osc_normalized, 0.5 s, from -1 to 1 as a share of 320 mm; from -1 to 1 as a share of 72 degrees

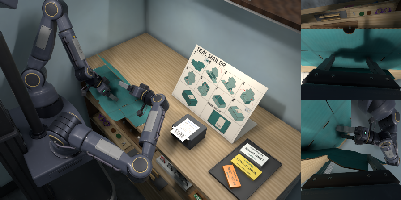R 430 -73 128, -17 97 -18, -73 0 68, 100. L 385 41 18, 56 -6 -83, 11 99 0, 100. Base. Camera -42 -977 1043, 39 59 -71, 83 -56 -1

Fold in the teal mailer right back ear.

[0.289, -0.118, -0.038, -0.108, -0.239, 0.061, -0.82, 0.001, 0.000, -0.001, 0.000, 0.000, 0.000, -0.82, 0.000, 0.000, 0.000]
